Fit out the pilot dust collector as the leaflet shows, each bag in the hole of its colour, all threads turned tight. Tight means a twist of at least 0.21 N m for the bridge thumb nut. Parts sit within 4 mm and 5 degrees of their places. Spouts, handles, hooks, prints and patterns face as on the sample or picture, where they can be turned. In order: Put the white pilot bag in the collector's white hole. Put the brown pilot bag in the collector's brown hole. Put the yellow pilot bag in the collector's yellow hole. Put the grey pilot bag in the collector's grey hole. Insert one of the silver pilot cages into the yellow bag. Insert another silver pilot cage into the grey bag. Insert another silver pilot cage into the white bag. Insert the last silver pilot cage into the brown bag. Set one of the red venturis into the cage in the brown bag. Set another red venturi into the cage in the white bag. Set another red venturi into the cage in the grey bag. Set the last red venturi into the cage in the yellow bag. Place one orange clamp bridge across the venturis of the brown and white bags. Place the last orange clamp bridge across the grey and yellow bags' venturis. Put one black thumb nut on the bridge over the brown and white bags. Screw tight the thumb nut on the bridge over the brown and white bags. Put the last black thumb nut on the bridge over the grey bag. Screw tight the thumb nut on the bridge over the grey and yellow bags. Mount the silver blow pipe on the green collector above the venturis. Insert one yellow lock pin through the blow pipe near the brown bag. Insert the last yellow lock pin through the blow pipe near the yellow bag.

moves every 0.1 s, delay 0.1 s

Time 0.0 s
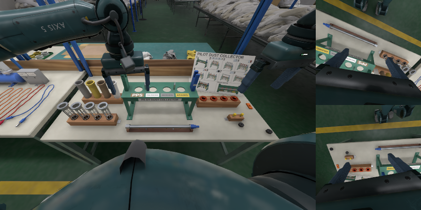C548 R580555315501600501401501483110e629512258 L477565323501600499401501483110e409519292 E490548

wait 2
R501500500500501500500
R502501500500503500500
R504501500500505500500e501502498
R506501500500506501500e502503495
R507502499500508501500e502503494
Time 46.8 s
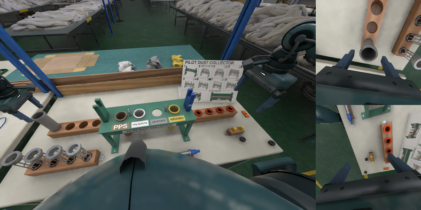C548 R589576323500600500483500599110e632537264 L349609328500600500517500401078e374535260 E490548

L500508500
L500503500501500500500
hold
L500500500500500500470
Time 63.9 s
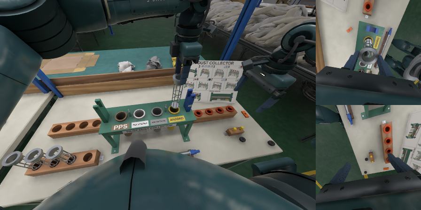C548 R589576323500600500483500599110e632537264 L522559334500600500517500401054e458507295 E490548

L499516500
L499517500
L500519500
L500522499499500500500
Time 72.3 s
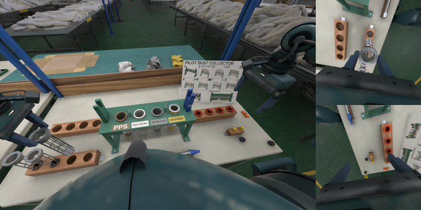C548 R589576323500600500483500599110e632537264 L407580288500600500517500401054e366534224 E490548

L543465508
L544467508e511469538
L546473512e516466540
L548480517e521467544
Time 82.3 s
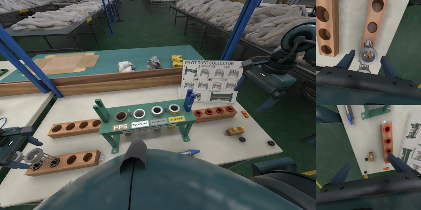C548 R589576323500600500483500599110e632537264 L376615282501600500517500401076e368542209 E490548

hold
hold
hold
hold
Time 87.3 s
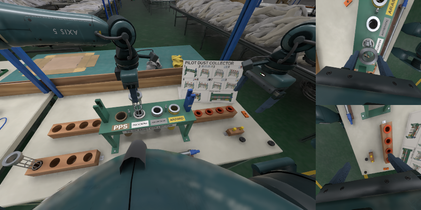C548 R589576323500600500483500599110e632537264 L479577327501600499517499401054e413510291 E490548

L500543500
L500539499
L500530499
L500522500
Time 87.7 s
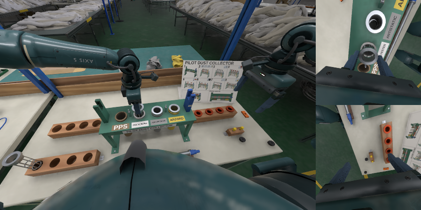C548 R589576323500600500483500599110e632537264 L479596326501600499517499401054e414518294 E490548

L500516501
L500513500
hold
hold
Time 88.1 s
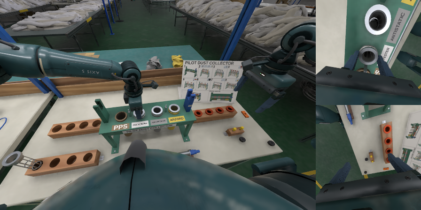C548 R589576323500600500483500599110e632537264 L479603326501600499517499401054e415522296 E490548

L500501500
hold
hold
L500500500
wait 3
L500500500500500500516
hold
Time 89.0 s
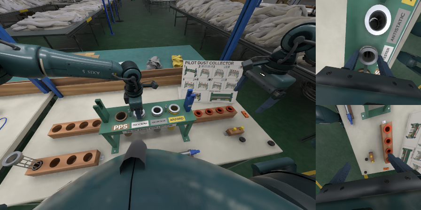C548 R589576323500600500483500599110e632537264 L479603326501600499517499401054e415522296 E490548

hold
hold
L500496500500500500506
L500488500
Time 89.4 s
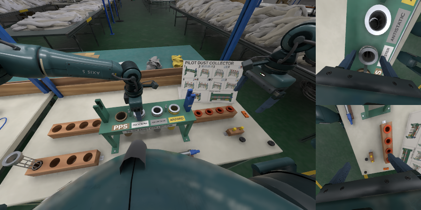C548 R589576323500600500483500599110e632537264 L479603326501600499517499401074e415522296 E490548

L497476499
L491463496
L482456492
L470458488
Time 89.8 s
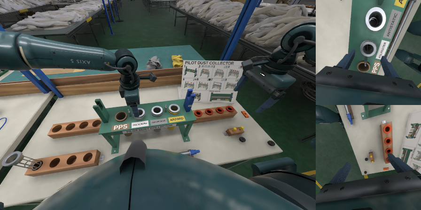C548 R589576323500600500483500599110e632537264 L476592325501600499517499401076e412517293 E490548

L461464485
L455472482e462487467
L451478481
L450482480
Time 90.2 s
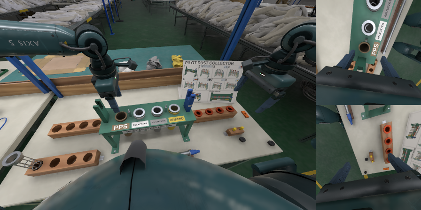C548 R589576323500600500483500599110e632537264 L459577319501600500517499401076e398510281 E490548

L450487479
L449496479
L448505479e468514457
L448512479e471518456
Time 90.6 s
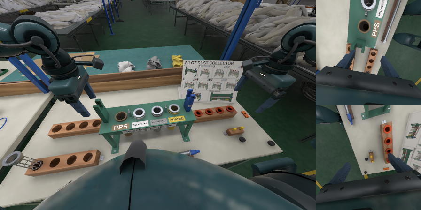C548 R589576323500600500483500599110e632537264 L438573310502600500517499401076e382512264 E490548

L449516480e475521456
L449518480
L450517480
L450518480500500501500
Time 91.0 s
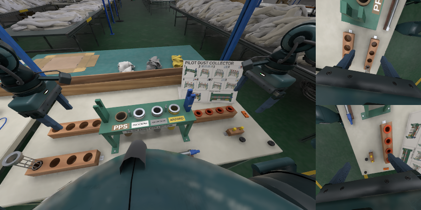C548 R589576323500600500483500599110e632537264 L416580302502600500517499401076e371521245 E490548

L449518481
L449519481
L450518481
L450519480
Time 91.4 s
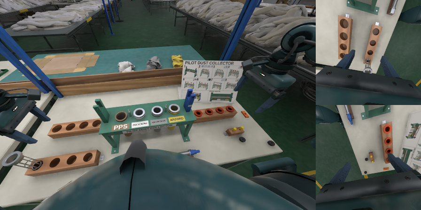C548 R589576323500600500483500599110e632537264 L395587293501600500516500401076e366533226 E490548

L450519480
L450519481
L451519482
L453520482e505512482
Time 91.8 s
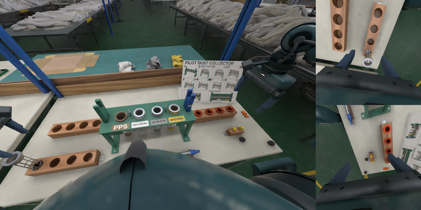C548 R589576323500600500483500599110e632537264 L374595285501600500517500401076e367541212 E490548

L458519484e504511486
L471516489e503507491
L483511494
L492505497
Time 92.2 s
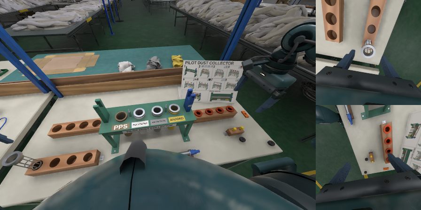C548 R589576323500600500483500599110e632537264 L359603279501600500516500401076e369545205 E490548

L498502499
hold
hold
hold
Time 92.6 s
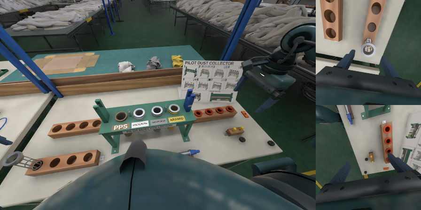C548 R589577323500600500483500599110e632537264 L357604279500600500517500401076e369545205 E490548

L500506500
L500513501
L500519501
L500520500
